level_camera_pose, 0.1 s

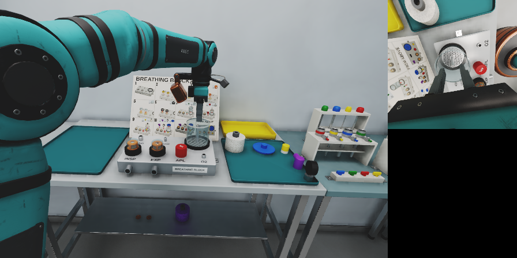R 32 266 705, 0 100 0, 1 0 -100, 34. Camera 436, 2 41 91, 100 -4 0
R508566426500600500501500400034

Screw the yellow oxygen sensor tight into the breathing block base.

R516555427
